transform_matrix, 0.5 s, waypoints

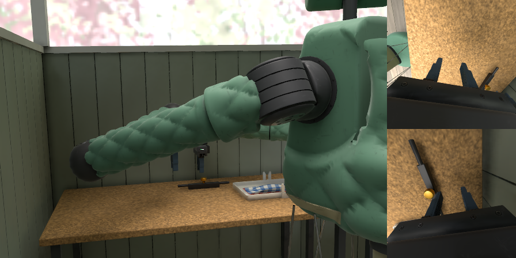R 962 -215 79, 0 0 -100, 89 -45 0, 44. L 758 72 172, 0 0 -100, 90 -45 0, 44. Base. Camera -473 897 510, 79 -59 -13, -60 -80 -3
right matrix: 0.446 0.895 0.000 0.962 0.895 -0.446 -0.003 -0.215 -0.003 0.001 -1.000 0.079; gripper: 0.044
left matrix: 0.446 0.895 -0.003 0.758 0.895 -0.446 -0.002 0.072 -0.004 -0.002 -1.000 0.172; gripper: 0.044
base: 0.000 0.000 0.000

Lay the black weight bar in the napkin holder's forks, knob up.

right matrix: 0.459 0.889 0.001 0.905 0.889 -0.459 -0.003 -0.190 -0.002 0.003 -1.000 0.078
left matrix: 0.446 0.895 -0.003 0.758 0.895 -0.446 -0.002 0.072 -0.003 -0.002 -1.000 0.172
